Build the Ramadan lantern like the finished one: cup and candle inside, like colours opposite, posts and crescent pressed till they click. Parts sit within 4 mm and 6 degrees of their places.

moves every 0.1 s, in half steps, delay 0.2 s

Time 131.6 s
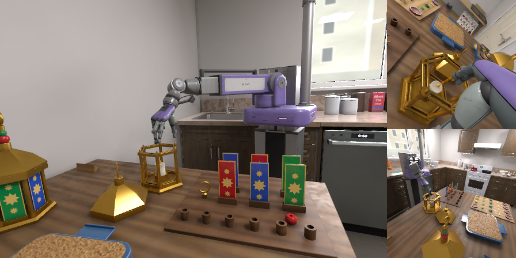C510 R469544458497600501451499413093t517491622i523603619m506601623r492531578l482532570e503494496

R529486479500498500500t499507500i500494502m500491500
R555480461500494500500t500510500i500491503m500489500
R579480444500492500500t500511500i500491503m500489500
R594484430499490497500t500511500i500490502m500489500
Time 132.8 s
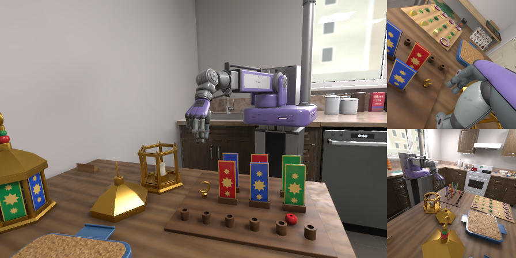C510 R507540429499600501463500407043t515516622i524577623m507572623r492531578l482532570e532490475

R565514452499492497500t500508500i500492500
R541512470
R517506489498498499500t499506500
Rt499502499i500499500m500499499
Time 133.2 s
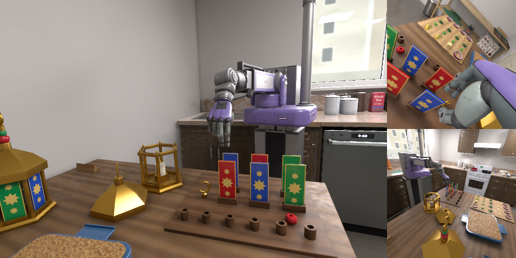C510 R524542417500600501469501405025t516525623i524566623m506564623r492531578l482532570e544492465

Rt500508497i500496499m500496498r500500499l501500500
R499500502t500503500i501500500m500500499r499500500l500500501
Ri500501500m500501500
Rt500499501m500502501
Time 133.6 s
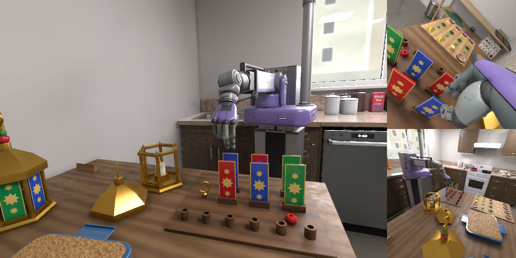C510 R526543415500600500470500405016t515531621i524562623m506562622r492531578l482532570e545493464

R499506502
R499524504
R499536504
R499534504
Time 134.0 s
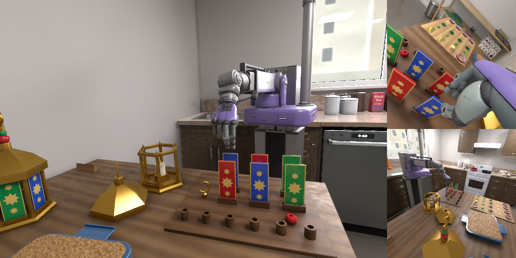C510 R527543415500600500470500405016t515532622i524563623m506563623r491531578l481532570e545493464

R499522502t500504500i500498500m500497500
R499510502t500505500i500497500m500495500
Rt500505500i500497499m500495500
Rt500504500i500496499m500495500
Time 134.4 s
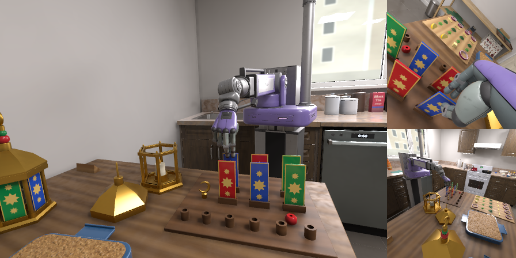C510 R526549415500600500470500405015t515533622i524562623m506563623r491531578l481532570e545499464

Rt500504500i500498500m500495500
Rt500504500i500501500m500495500
Rt500504500i500501500m500495500
Rt500499500i500498500m500500499
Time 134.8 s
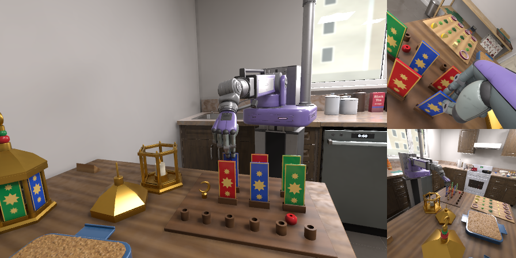C510 R526550415500600500470500405004t515538622i524558622m506556623r491531578l481532570e545499464

hold
Ri500501500
Ri500498500
Ri500496499
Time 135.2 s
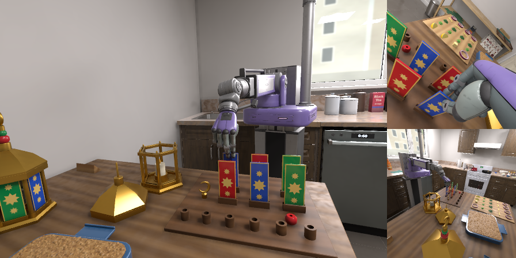C510 R526550415500600500470500405003t515538623i524557622m507556623r491531578l481532570e545499464

hold
Rt500502499i500499500
Rt503523489i498491497m499490495r501500498l501500499
Rt507541473i495481491m498480488r501499496l502499496
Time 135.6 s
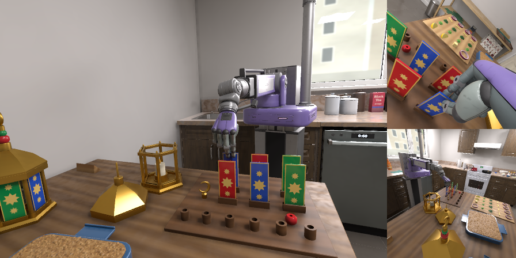C510 R526550415500600500470500405003t515537622i524555621m507556623r491531578l481532570e545499464

Rt510548460i493473486m497473482
Rr500499496l502500496
Rt510547461i493473486m497473482r500499496l502500496
Ri493473485r500499496l501500496
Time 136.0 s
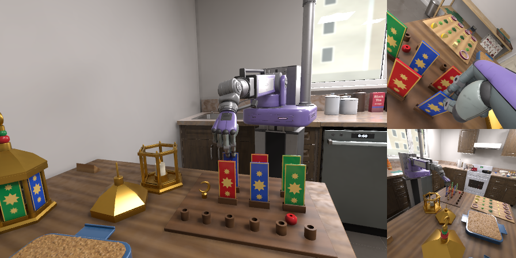C510 R526550415500600500470500405000t515541621i524554621m506554622r492530575l483531567e545499464

Rt510547460r500499496l501499496
Rr500499496l500499496
R499496502r500499496
R499492502r500499496l500500498
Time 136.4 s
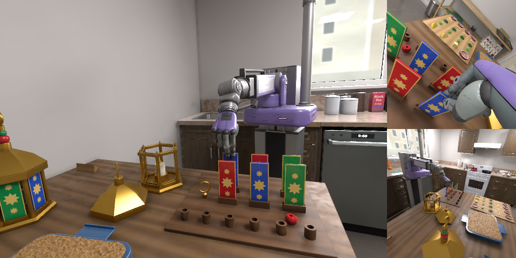C510 R526550415500600500470500405000t515541621i523553621m506553622r492529571l484530561e545499464

R499480502r500500496l500501498
R499466502
R496444505500502500500
R486420508500506500500m497474481r500500497
